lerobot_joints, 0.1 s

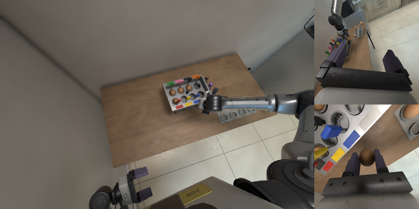R joints 38 69 -86 115 34 -62 -77, 342 -382 158, 19 -15 -97, -61 -79 0, 38. L joints -45 3 -2 139 81 -92 60, 111 65 311, -8 -98 -18, -82 16 -54, 94. Torso joints 559. Base. Camera 211 -20 901, 32 -12 -94, -36 -93 0
{"right_j1.pos": 37.6, "right_j2.pos": 68.5, "right_j3.pos": -86.1, "right_j4.pos": 115.3, "right_j5.pos": 33.5, "right_j6.pos": -62.0, "right_j7.pos": -76.9, "right_grip.pos": 40, "left_j1.pos": -44.8, "left_j2.pos": 3.0, "left_j3.pos": -1.7, "left_j4.pos": 138.9, "left_j5.pos": 80.9, "left_j6.pos": -91.8, "left_j7.pos": 60.2, "left_grip.pos": 100, "t1.pos": 559.4, "forward.pos": 0.0, "left.pos": 0.0, "turn_left.pos": 0.0}

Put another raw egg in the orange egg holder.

{"right_j1.pos": 42.6, "right_j2.pos": 72.3, "right_j3.pos": -83.8, "right_j4.pos": 119.2, "right_j5.pos": 40.4, "right_j6.pos": -64.9, "right_j7.pos": -83.7, "right_grip.pos": 36, "left_j1.pos": -44.8, "left_j2.pos": 3.0, "left_j3.pos": -1.7, "left_j4.pos": 138.9, "left_j5.pos": 80.8, "left_j6.pos": -91.8, "left_j7.pos": 60.3, "left_grip.pos": 100, "t1.pos": 559.4, "forward.pos": 0.0, "left.pos": 0.0, "turn_left.pos": 0.0}
